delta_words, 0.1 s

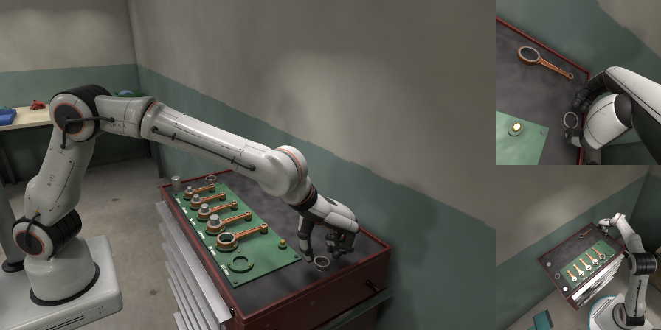R 179 516 607, -1 100 0, 95 1 32, 46, tips 21 32 177, 33 100 178, 9 100 178, -14 57 94, -30 55 84. Base. Camera 562, -1 41 91, 100 1 0

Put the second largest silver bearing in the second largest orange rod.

R down 6 close 1t500500500r500500500l500500500 B500500500
